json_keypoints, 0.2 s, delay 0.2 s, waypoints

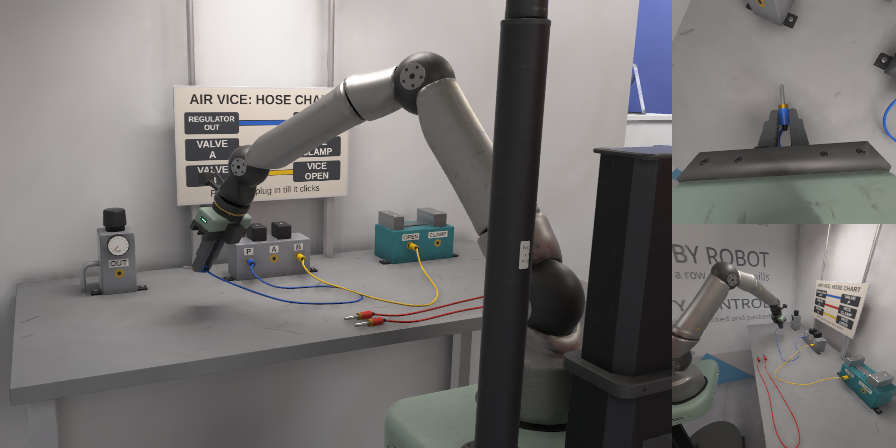R 588 359 91, 32 34 -89, 55 -83 -12, 13. Base. Camera -667 639 438, 89 -40 -20, -41 -91 2
{"arm": {"points": [549.8, 318.8, 197.0, 578.9, 372.9, 92.5, 597.2, 345.3, 88.7]}, "base": [0.0, 0.0, 0.000]}

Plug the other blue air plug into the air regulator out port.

{"arm": {"points": [573.0, 429.0, 175.0, 629.0, 467.7, 75.7, 632.2, 448.4, 71.9]}, "base": [-0.3, 0.0, 0.000]}
